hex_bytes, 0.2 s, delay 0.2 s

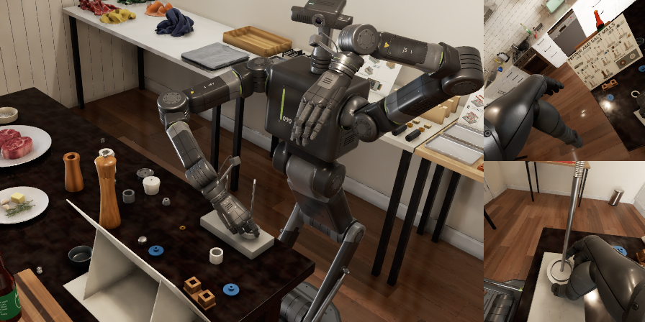R 88 994 1252, 42 87 28, 55 1 -84, 35, tips 15 12 125, 15 81 125, 6 45 63, -10 43 56, -22 42 51. L 199 566 1087, 0 100 0, 70 0 72, 96, tips 15 12 123, 21 -106 124, 4 -106 125, -13 -107 122, -28 -104 102. Base. Camera 1056, 3 52 85, 100 -7 0

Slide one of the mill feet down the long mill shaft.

7F57FA808800800800CA18008008008008008008008008008008008008008008008028047FE800800800000800800800800800800800800800800800800800800800800800800
